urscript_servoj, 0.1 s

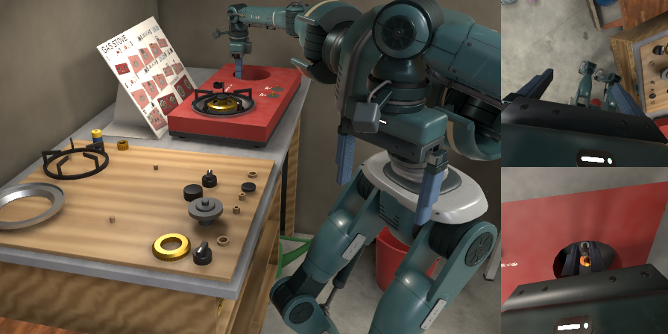R joints 97 117 -100 41 -90 85 -39, -16 -811 74, 0 -1 -100, -59 -81 1, 18. L joints 119 70 -89 127 -64 106 -107, 315 272 269, 0 0 -100, 22 -98 0, 110. Torso joints 349. Base. Camera 699 643 586, -41 -78 -48, -89 46 0
servoj([1.6929, 2.0390, -1.7395, 0.7169, -1.5684, 1.4806, -0.6826]) # right
rq_move(213) # right
servoj([2.0813, 1.2181, -1.5561, 2.2111, -1.1204, 1.8489, -1.8647]) # left
rq_move(0) # left
set_torso([0.349])
set_base([0.000, 0.000, 0.0000])

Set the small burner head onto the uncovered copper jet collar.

servoj([1.6582, 2.0420, -1.6953, 0.7259, -1.5683, 1.5006, -0.6786]) # right
servoj([2.0801, 1.2198, -1.5567, 2.2122, -1.1215, 1.8482, -1.8655]) # left
set_base([0.000, 0.000, -0.0001])
